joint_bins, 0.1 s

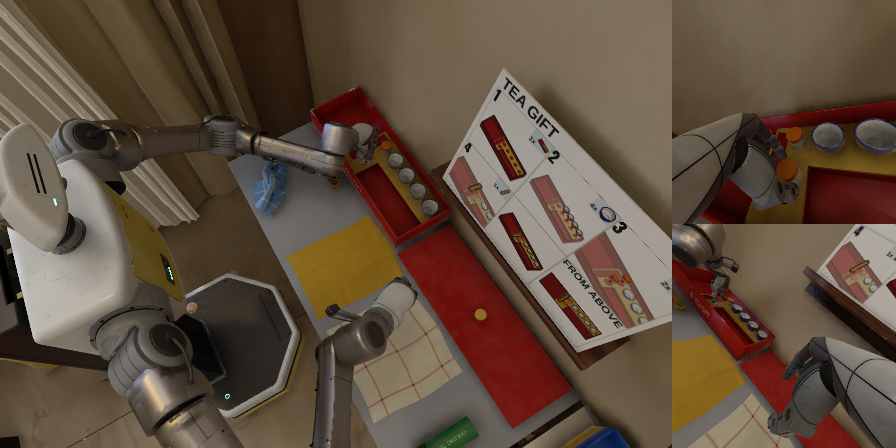R joints 33 88 -58 136 25 -40 66, 540 -307 183, 16 6 -98, 92 34 17, 35, tips 13 16 134, 16 86 136, 7 47 80, -11 43 71. L joints 43 22 -46 86 9 -89 88, 732 134 61, 7 -12 -99, -82 -57 1, 22, tips 14 -24 134, 16 -78 136, 7 -47 80, -11 -44 71. Torso joints 761. Base. Camera 364 -469 1169, 14 37 -92, 88 -48 -6

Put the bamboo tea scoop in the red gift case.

128 128 128 128 128 128 128 85 128 128 128 128 128 128 128 128 128 128 128 128 129 128 130 131 129 124 127 55 128 128 128 128 128 128 128 128 128 128 128 128 128 128 128 128
